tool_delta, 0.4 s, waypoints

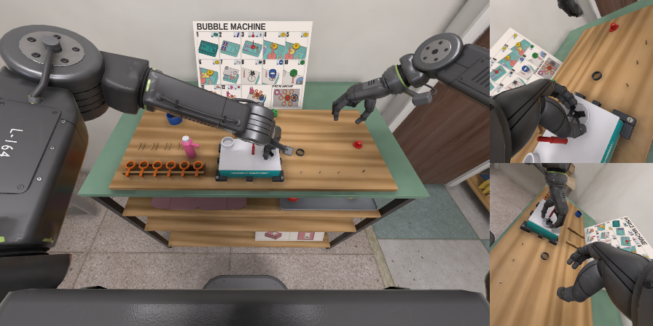R 287 362 411, 0 100 0, -93 0 36, 44, tips 12 11 104, 20 68 105, 6 68 106, -8 34 55, -18 33 50. L 74 442 361, 0 100 0, -46 0 -89, 36, tips 13 -11 105, 20 -60 105, 5 -60 105, -9 -36 47, -18 -35 43. Base. Head 0 54. Camera 523, 0 82 58, 100 0 0

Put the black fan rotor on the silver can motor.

R500500500500500500499t500500500i500500500r500500499l500500499 L500500490500500500510t499501500i500492500m500490500r500501503l501502503 B500500500
